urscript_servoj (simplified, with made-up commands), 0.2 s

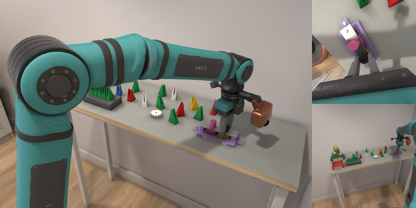R joints 4 9 99 0 72 83, 732 -50 50, 0 0 -100, 100 5 0, 24. Camera 84 -456 587, 54 66 -52, 77 -63 -1
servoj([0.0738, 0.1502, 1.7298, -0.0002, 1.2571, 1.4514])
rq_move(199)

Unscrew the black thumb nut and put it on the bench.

servoj([0.0738, 0.1499, 1.7307, 0.0002, 1.2575, 0.8667])
rq_move(226)
